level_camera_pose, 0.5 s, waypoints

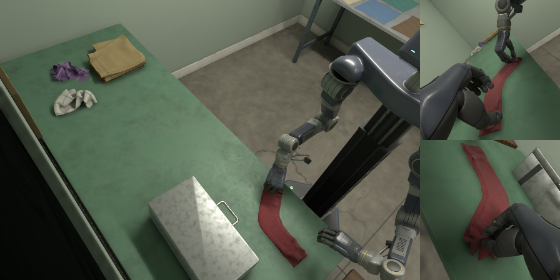R 414 1222 633, -1 100 -4, -30 -4 -95, 1, tips 16 38 125, 22 53 126, 4 54 126, -13 48 122, -28 49 109. L 569 1128 379, -31 90 32, 63 44 -64, 45, tips 15 -17 124, 21 -77 125, 4 -77 125, -13 -77 121, -28 -79 109. Base. Camera 2041, 8 80 59, 100 -10 0
R603806408499600496470496405001t500500500i500500500m500500500r500500500l500500500 L642782345469590532563544436045t500500500i500500500m500500500r500500500l500500500 B500500500

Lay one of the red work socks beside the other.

R603798406507598520471521407000t503534484i497481492m500490495r500499500 L642782345470590532563544436045m500501500r500501500l500501500
